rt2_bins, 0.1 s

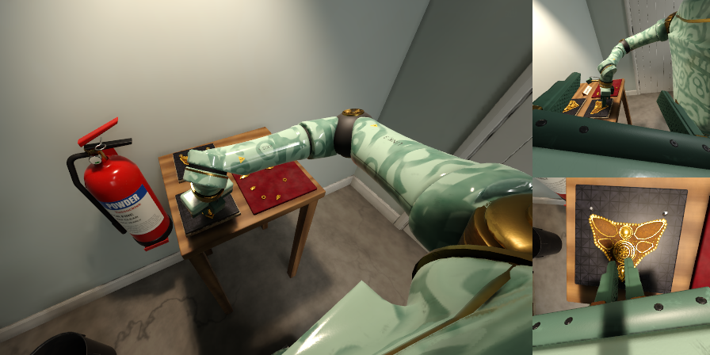R 521 -98 840, 34 6 -94, 18 -98 0, 11. L 358 256 1148, 2 -100 -7, -91 1 -41, 110. Camera 164 -45 1299, 57 -39 -72, -56 -83 0

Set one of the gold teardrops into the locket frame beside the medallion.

0 128 128 128 128 128 128 237 128 128 128 128 128 128 0
